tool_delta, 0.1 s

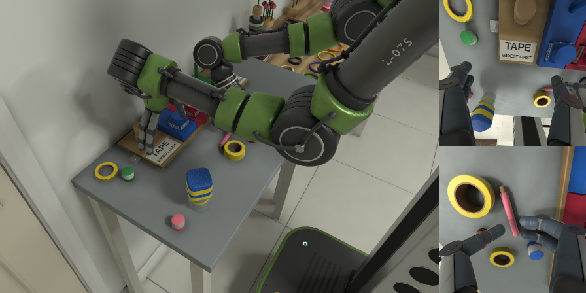R 47 662 698, 0 100 0, -81 0 58, 22, tips 0 -20 130, 12 19 130, -12 19 131. L -117 576 602, 0 100 0, 53 0 85, 126, tips 0 75 146, 12 -74 147, -12 -73 147. Base. Camera 689, 2 72 69, 100 -3 0

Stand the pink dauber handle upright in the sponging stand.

R499500515500500500499t500500500i500500500m500501499 L500500500500500500484t500488500i500512500m500511500
